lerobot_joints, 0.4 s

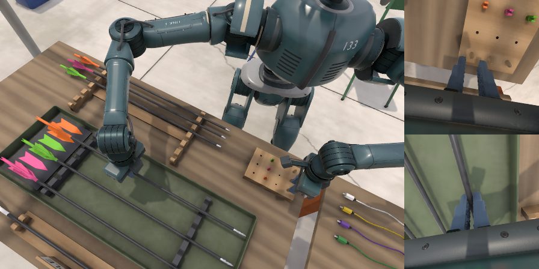R joints 77 71 -84 87 -94 84 -56, 458 -453 856, 0 0 -100, -95 31 0, 7. L joints 99 21 -108 104 -85 74 154, 409 41 877, 1 0 -100, -95 30 -1, 20. Torso joints 349. Base. Camera 664 -260 1517, -50 -1 -87, -17 98 9
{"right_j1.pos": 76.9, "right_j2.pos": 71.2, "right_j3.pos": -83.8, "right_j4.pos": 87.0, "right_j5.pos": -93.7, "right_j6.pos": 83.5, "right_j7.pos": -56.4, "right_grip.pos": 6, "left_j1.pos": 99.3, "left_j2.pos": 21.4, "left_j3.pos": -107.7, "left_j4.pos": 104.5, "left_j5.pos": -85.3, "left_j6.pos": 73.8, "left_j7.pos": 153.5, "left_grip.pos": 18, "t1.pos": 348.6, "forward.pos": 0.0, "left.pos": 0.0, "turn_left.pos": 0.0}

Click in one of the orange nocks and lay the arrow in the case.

{"right_j1.pos": 75.5, "right_j2.pos": 70.5, "right_j3.pos": -84.1, "right_j4.pos": 85.7, "right_j5.pos": -93.6, "right_j6.pos": 81.7, "right_j7.pos": -57.0, "right_grip.pos": 0, "left_j1.pos": 99.3, "left_j2.pos": 21.4, "left_j3.pos": -107.7, "left_j4.pos": 104.5, "left_j5.pos": -85.3, "left_j6.pos": 73.8, "left_j7.pos": 153.5, "left_grip.pos": 18, "t1.pos": 348.6, "forward.pos": 0.1, "left.pos": 0.1, "turn_left.pos": 0.0}
